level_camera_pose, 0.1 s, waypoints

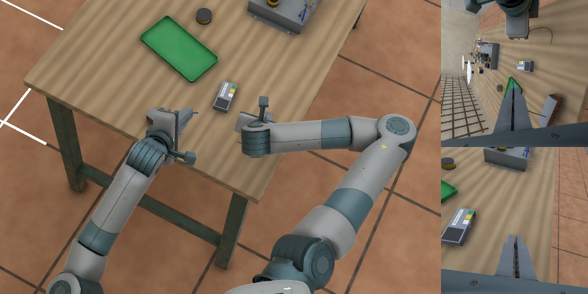R 273 1672 952, 22 71 67, 95 -1 -31, 4. L 48 1546 878, 37 52 77, 2 82 -57, 2. Camera 1714, 8 89 45, 100 -9 0
R568918488522571567595499469004 L512887470537552577502582443002

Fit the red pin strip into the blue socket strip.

R563912486504582557600500493000 L512887470537552577502582443000
